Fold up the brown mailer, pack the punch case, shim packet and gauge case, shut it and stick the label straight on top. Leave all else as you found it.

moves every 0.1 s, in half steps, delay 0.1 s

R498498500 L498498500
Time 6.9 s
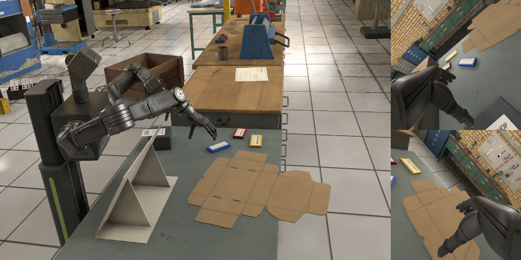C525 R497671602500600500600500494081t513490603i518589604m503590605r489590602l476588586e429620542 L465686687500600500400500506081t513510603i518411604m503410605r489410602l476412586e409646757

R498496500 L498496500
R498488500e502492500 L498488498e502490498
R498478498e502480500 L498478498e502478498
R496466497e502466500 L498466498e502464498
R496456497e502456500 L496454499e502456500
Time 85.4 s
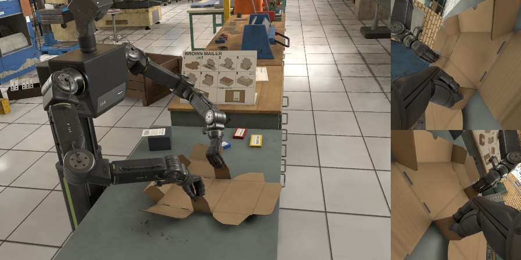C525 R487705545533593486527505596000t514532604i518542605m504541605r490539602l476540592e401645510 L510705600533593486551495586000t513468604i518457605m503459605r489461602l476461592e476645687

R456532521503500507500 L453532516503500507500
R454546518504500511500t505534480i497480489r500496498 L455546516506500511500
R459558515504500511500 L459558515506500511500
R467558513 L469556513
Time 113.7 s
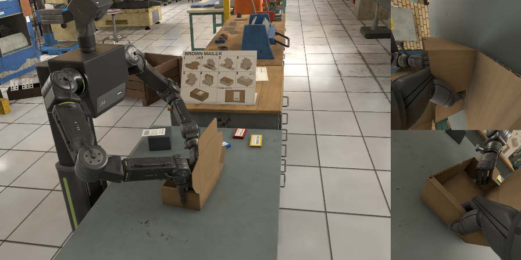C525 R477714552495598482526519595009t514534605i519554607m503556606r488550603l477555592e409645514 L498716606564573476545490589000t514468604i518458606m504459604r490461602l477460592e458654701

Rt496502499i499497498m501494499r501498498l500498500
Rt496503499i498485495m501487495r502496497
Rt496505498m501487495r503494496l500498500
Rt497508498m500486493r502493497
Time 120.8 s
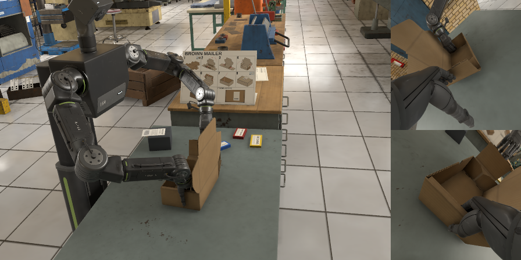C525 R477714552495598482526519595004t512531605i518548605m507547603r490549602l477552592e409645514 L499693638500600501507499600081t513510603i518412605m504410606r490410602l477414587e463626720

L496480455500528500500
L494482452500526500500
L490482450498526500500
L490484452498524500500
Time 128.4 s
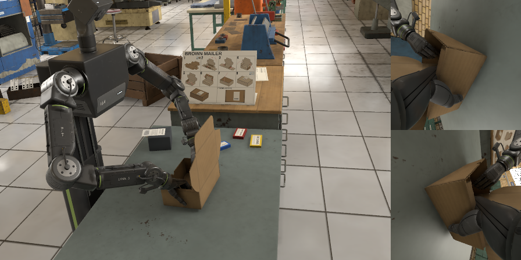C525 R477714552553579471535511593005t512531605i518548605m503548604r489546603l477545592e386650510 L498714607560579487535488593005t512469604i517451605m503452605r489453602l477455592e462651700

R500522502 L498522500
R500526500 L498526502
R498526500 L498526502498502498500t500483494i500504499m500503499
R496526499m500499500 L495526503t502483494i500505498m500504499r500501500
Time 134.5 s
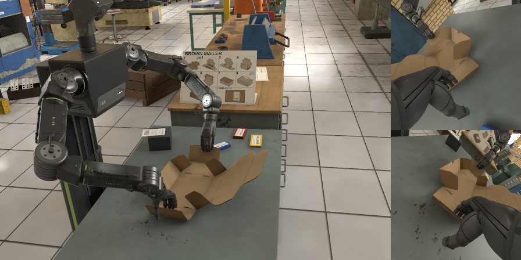C525 R460701524497600492536509593057t512504605i518574605m504573606r489574603l477576591e386631498 L500701640503600508530491595057t512495605i518426605m503427606r489426602l477424591e469629714

R507430530515500495500 L488430474
R502464514e501486494
hold
hold
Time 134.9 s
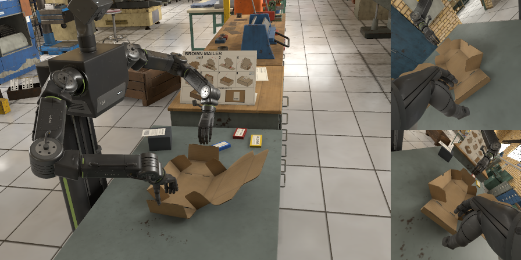C525 R461690529500600499536500593057t512504605i517574605m504574605r489574603l477576591e385627496 L499690636500600501530499595057t512495605i518426605m504426605r489426602l477424591e469625716

hold
R498496526499496496500t501503500i500497500m500497500r500498500l500497500 L500496476496506489500t500497500i500503500m500503500r500503500l500503500
R497492554497490491500t501508500i500492500m500492500r500492500l500492500 L501492447494510479500t500492500i500509500m500508500r500508500l500508500
R495490588496486489500t500503500i500495500m500494500r500494500l500495500 L502490415493512472500t500499500i500501500m500502500r500506500l500506500
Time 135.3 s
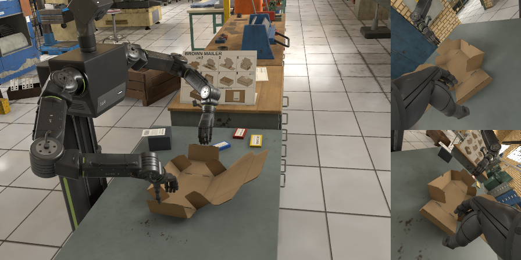C525 R461689531501600499535500594054t512506605i517573605m504573605r489573603l477574592e385627496 L499690633504600500532499595054t512494605i518427605m504428605r489427602l477426592e469626715

R491492608496486489500t500510500i500495500m500498500r500494500l500496500 L504490395493514470500t501489500i500505500m500503500r500506500l500505500
R488504616496486489500t500501500m500498500r500498500l500498500 L504500385491514470500t500499500m500502500r500502500
R485520611496486489500t500504500i500495500m500495500r500495500l500495500 L503514389491514470500t500496500i500505500m500505500r500505500l500504500
R484542582496486487500t500503500i500495500 L504540417491514468500t500497500i500505500m500505500
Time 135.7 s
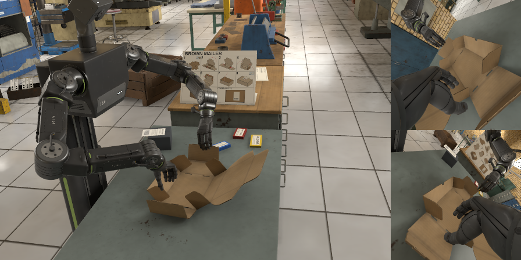C525 R461689550508600496527501596042t513513605i517566605m504568605r489567603l477568592e387630497 L501689615521598494539497592042t513487605i518433605m504432605r489434602l477433592e473632706

R485560552496486487500t500502500i500499500m500499500 L507562450491514470500t500495500i500503500m500501500
R488570524t501517497i500492499m500497499 L504568478494510479500t501480496i500510499m500505499
R492568509t500501500i500499500m500498500 L499562494t500498500i500501500m500501500
R496556501t500508499i500495500m500497500 L498550500t500503500m500502500e496516489
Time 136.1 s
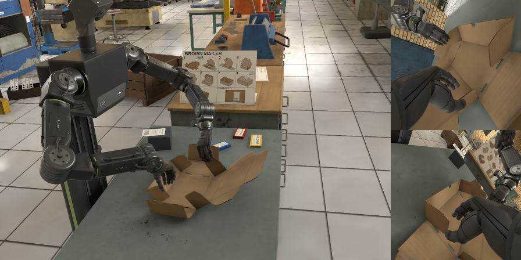C525 R459700558514599495520502598028t513521604i517560605m504563605r489563603l477565592e389636501 L503699606535593488545495589025t513476603i518441605m504437605r489437602l477435592e474639698

R498542502t499493501i500503501m500500501 L498538502
R498524500i500502500 L500520502
hold
Rt500498500
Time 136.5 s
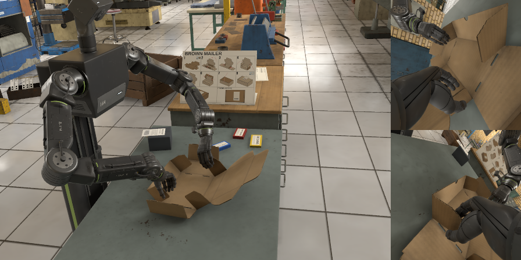C525 R459707558515599495520502598032t512517604i517562606m504562606r489563603l477565592e389640503 L503705606535593488545495589033t513483604i518438605m504438605r489437602l477435592e474642697

hold
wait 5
Rt500505500i500495500m500494500r500494500l500495500 Lt500496500i500505500m500505500r500505500l500505500
hold
Ri500495500m500494500r500494500l500495500 Lt500496500i500505500m500505500r500505500l500505500
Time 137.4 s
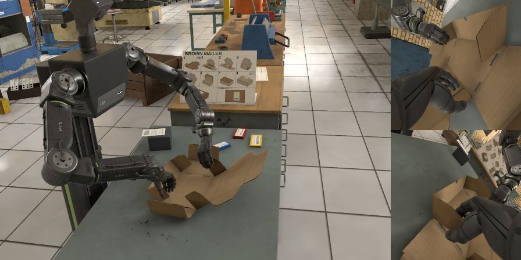C525 R459707558515599495520502598029t512519604i517560605m504560606r489560603l477562592e389640503 L503705606535593488545495589029t513482604i518440605m504440605r489440602l477438592e473642697

Rt500504500i500495500m500494500r500494500l500495500 Lt500496500i500505500m500505500r500506500l500505500
Rt500504500i500495500m500494500r500494500l500495500 Li500505500m500505500r500506500l500505500
Rt500504500i500495500m500494500r500494500l500495500 Lt500497500i500505500m500505500r500506500l500505500
Rt500504500i500495500m500494500r500494499l500495500 Lt500496500i500505500m500505500r500506500l500505500
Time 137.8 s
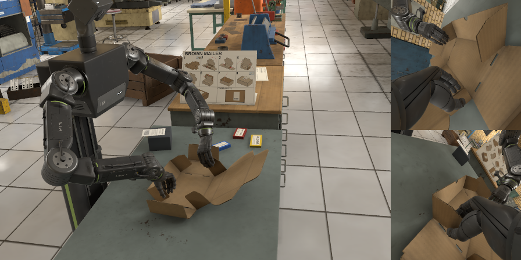C525 R459707558515599495520502598017t512524604i517553605m504552606r489553603l477556592e389640503 L503705606535593488545495589019t513477604i518446605m504446605r489447602l477444592e474642697

Rt500504500i500495500m500494500r500494499l500495500 Li500505500m500505500r500506500l500505500
Rt500504500i500495500m500494499r500494500l500495500 Lt500496500i500505500m500505500r500506500l500505500
Rt500505500i500494500m500494499r500495500l500495500 Lt500496500i500506500m500505500r500506500l500505500
Rt500505500i500494500r500496500l500495500 Lt500496500i500506500m500505500r500505500l500505500
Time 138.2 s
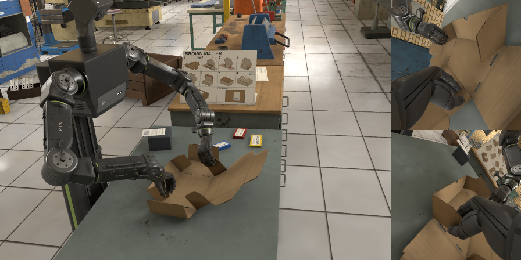C525 R459707558515599495520502598006t512528605i517548606m504545605r489545602l477550592e389640503 L503705606535593488545495589009t513473604i518452606m504452605r489454603l477450592e474642697

Rt500505500i500495500l500495500 Lt500496500i500505500m500505500l500505500
Rt500501499m499500500r500498500l500495500 Lt500495500
Rt502514494i500492496m500497498r500495500l500494500 Lt500498500m500501500l501503500
R500498500t504527486i499485492m500493496 Lt501487495i499509496m500503498r500504500l501505500
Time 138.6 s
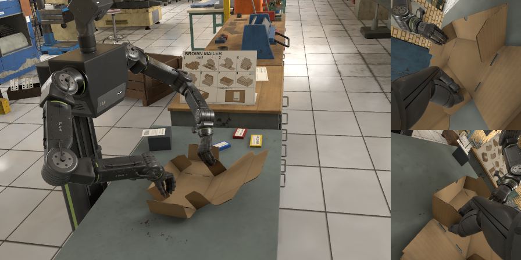C525 R459707558515599495520502598001t512530605i517544606m503543605r489542602l477544592e389640503 L503705606535593488545495589001t513470605i518456606m504457606r489458603l476455592e474642697

Rt505535480i498481489m501491495 Lt503475488i498516493m500506496
Rt504533481i498481489 Lt504467480i498521489m500509494
Ri498480489 Lt504468481r502507497
R498500502t504531482m502490495 L496500501t504468481i497522488m502509495r502507496
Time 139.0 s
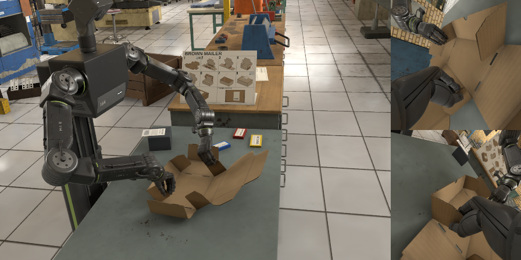C525 R459707558515599495520502598000t513534603i518544605m503542605r489538602l477540592e389640503 L503705606535593488545495589000t514467604i518457606m502459604r489460603l477460592e473642697

R500504500500500502500 L496504501
R504508499501500504500 L489508502
R511510496501500506500 L483512505502498502500
R517516495501500508500 L476518508503498505500
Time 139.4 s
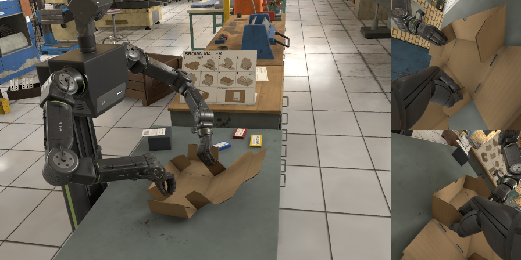C525 R459707558513599496520502598000t513533603i517544605m501542605r489538602l477540592e390640503 L501705606535593487545495589000t513468604i517458605m502459604r489461602l477460592e473642697

R519522493502500511500e532506512 L472524509503500509500
R521524494504500513500 L470530511502500511500
R521528494504500513500 L470536511502500511500t503468481m502507497r502505498
R519530495504500511500t504530482m503489493 L472542511503498507500
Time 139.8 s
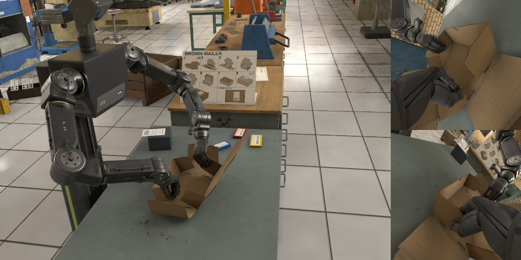C525 R463711557506600498520501598000t513534603i517544605m501542605r489538602l477540592e396642506 L496709607531594489546495589000t513468604i517458605m502459604r489461602l477460592e472643698

R515530495502500511500 L474546512
R511526494501500508500 L482542509499500496500
R509516495 L491528505495500483500
R507508497500502502500 L500516502491502472500
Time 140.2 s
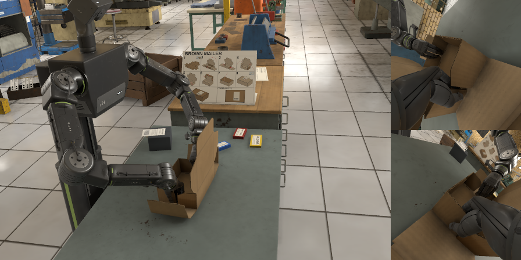C525 R465715556500600500520500598000t513534603i517544605m504543606r489538602l477540592e399644508 L493715608532594489546495589000t514467604i517457606m502459604r490461603l477460592e470645698

R507504497500504500500t503529483 L506510499488502465500
R509504497498506498500 L513510498486504465500
R509504497498506498500 L515510496486504463500t502469482i498522488m503509495r501506496
R509504497 L513510498488504465500
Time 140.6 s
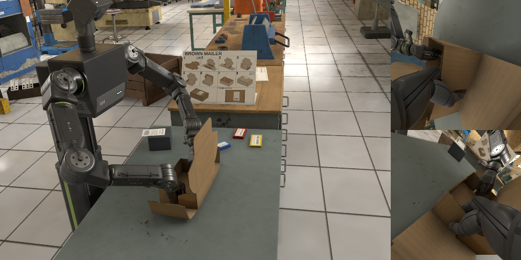C525 R467715556500600500522500598000t513534603i518544605m504543606r489538602l477540592e400644509 L495716608550584481546493588000t514467603i517457606m502459605r490461603l477460592e466647700

L508508499489504468500
R502502498500502500500t502529484m501487492 L504508501492502476500
hold
L504508503497500493500
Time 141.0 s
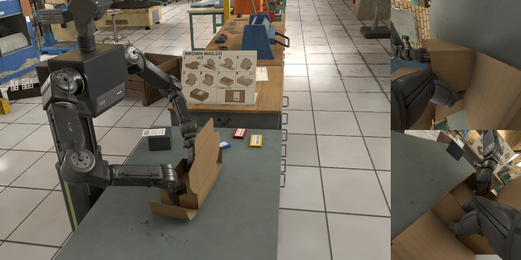C525 R467715556500600501524500597000t513534603i518544605m503543606r489538602l477540592e401644509 L496716607563574475546490588000t514467604i518457606m502459605r489461602l477460592e461651702

Lt501469482r501504498
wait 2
Rt501516494i499489496m501493496 L504508503499498494500
R502500498t501500500i500499500m500499500 L501508504
R502498498t500499500i500501500m500501500r500501500l500501500 L499508504497496495500
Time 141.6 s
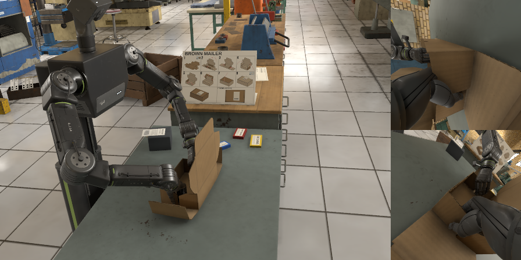C525 R467715556500600501524499597000t513533604i517544606m502542605r489538602l477540592e401644509 L496716607563573475546490588000t514467604i518457606m502459605r489461602l477460592e460651702

R502492498t500499500i500502500m500502500r500502500l500502500 L499508506497496495500
R500482500t499499499i500502499m500503499r500503500l500503500
R498468502t499498499i500503499m500503499r500504500l500504500 Lt500469482i497523488m503510494r502505498
R498450502t499491500i500509499m500511500r499515502l499512500
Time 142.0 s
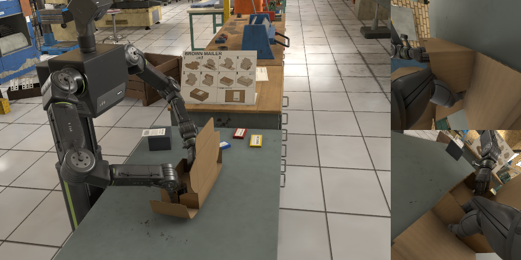C525 R468714555500600500524500597002t514531604i517546606m502544605r489540602l477542592e400644509 L496716607564573477544490589000t514467604i518457606m502459605r489461602l477460592e458652703

R498434502t499486501i500514500m501512500r499522502l500516500
R500422502t500483501i500517500m501515500r500522500l500520500
R499416496t500482500i500517500m501515500r501519498l500520500
R490428466500504500500t500481500i500517500m500517501r501513499l500517500
